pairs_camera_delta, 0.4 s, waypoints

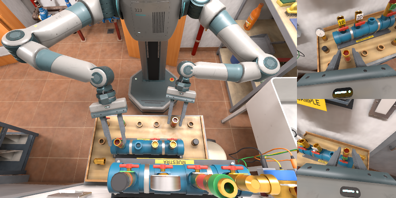R -125 168 594, 16 96 25, -99 17 -3, 46. L 128 113 730, -14 94 30, -97 -19 13, 46. Base. Camera 796, -4 -43 -90

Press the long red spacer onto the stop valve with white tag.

R: position x=-13 y=-64 z=+43 rotation rx=+0.4 ry=-0.4 rz=+0.2 grip=+3 | L: position x=-1 y=+0 z=+0 rotation rx=+0.0 ry=+0.0 rz=+0.0 grip=-29 | base forward=+0 left=+0 turn_left=+0.0
